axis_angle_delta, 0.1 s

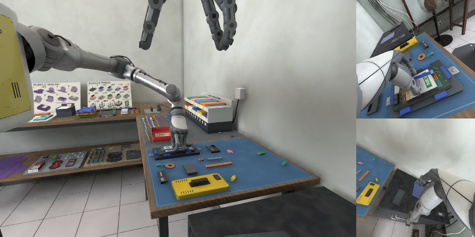R 514 -68 409, 0 0 -100, 100 0 0, 104, tips 9 -10 133, 25 112 135, 7 113 135, -11 113 131. L 501 371 28, -13 -7 -99, -24 97 -4, 7, tips 17 -34 122, 18 -67 124, 7 -47 80, -11 -43 71. Base. Camera 491 -381 364, 4 97 -25, 100 -4 -2

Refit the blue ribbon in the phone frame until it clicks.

right position: 0.0 0.0 0.0; rotation: 0.71 -0.70 0.07 0.1
left position: 0.0 0.0 0.5; gripper: 1.6; thumb: -0.1 0.7 0.0; index: -0.1 -0.6 0.0; middle: 0.0 0.0 0.0; ring: 0.0 0.0 0.0
base: 0.0 0.0 0.0
